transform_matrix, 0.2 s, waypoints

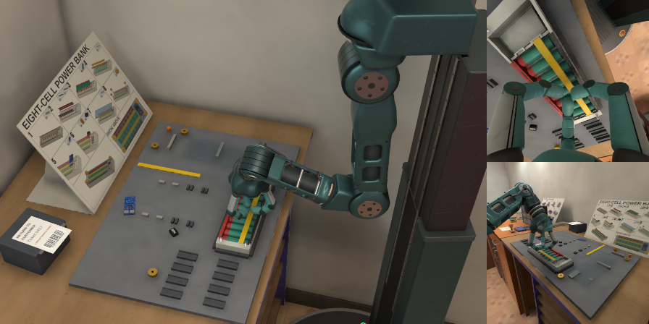R 302 -79 53, 0 0 -100, -21 98 0, 12, tips 0 -16 135, 12 7 134, -12 7 135. Base. Camera 345 1035 1267, -2 -73 -68, -100 3 0
matrix: -0.978 -0.206 -0.001 0.302 -0.206 0.978 -0.001 -0.079 0.001 0.000 -1.000 0.053; gripper: 0.012; thumb: 0.000 -0.016 0.135; index: 0.012 0.007 0.134; middle: -0.012 0.007 0.135
base: 0.000 0.000 0.000

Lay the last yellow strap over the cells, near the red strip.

matrix: -0.978 -0.207 -0.001 0.300 -0.207 0.978 -0.002 -0.078 0.002 -0.002 -1.000 0.064; gripper: 0.030; thumb: 0.000 -0.023 0.137; index: 0.021 0.012 0.136; middle: -0.020 0.012 0.136
